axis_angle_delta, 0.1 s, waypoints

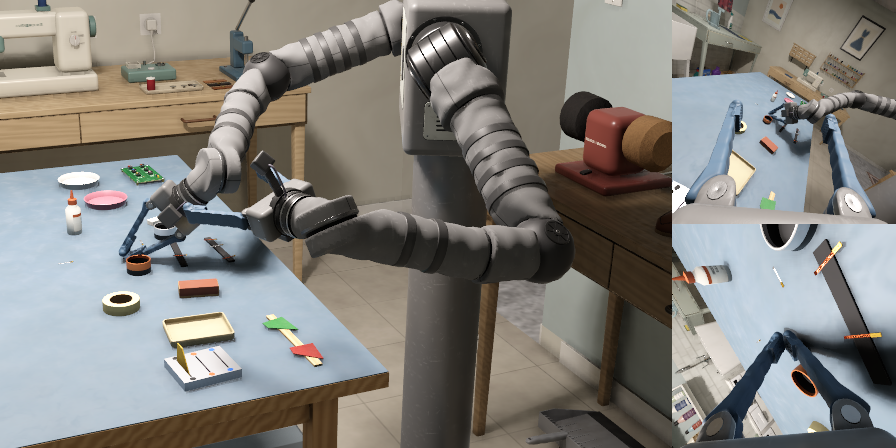R 615 125 16, 71 -7 -70, -69 7 -72, 0. L 380 437 253, 67 -74 -7, -69 -65 32, 124. Camera 171 1908 765, 3 -93 -36, -100 -3 2

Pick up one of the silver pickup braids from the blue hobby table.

right position: 0.6 -0.9 -0.6; rotation: -0.82 0.54 -0.20 0.5
left position: 0.1 0.0 0.0
